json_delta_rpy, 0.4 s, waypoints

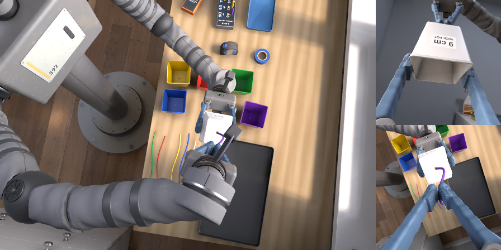R 609 -3 494, -9 38 -92, 97 22 0, 1. L 588 65 357, 29 -70 65, -92 -39 -1, 83. Camera 592 -81 1211, -9 13 -99, 83 56 0

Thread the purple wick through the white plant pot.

{"right": {"grip": 0.04}, "left": {"position": {"x": 0.2, "y": -0.5, "z": -0.4}, "grip": 0.66}}
